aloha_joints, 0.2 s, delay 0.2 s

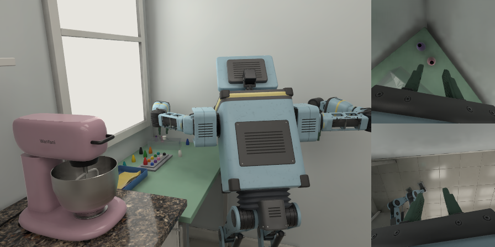R joints 118 109 -76 142 100 -97 48, 262 -434 116, 0 0 -100, -25 -97 0, 42. L joints 119 47 -85 57 80 -79 26, 681 468 77, 25 7 -97, 27 -96 0, 42. Torso joints 361. Base. Camera -1231 402 609, 97 -5 -24, -6 -100 -3
[2.071, 0.820, -1.488, 0.991, 1.404, -1.372, 0.456, 0.39, 2.060, 1.900, -1.322, 2.473, 1.745, -1.696, 0.835, 0.38, 0.361, 0.000, 0.000, 0.000]

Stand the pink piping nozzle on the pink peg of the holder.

[2.043, 0.812, -1.484, 0.963, 1.400, -1.345, 0.439, 0.39, 2.060, 1.900, -1.322, 2.472, 1.745, -1.696, 0.835, 0.38, 0.361, 0.000, 0.000, 0.000]
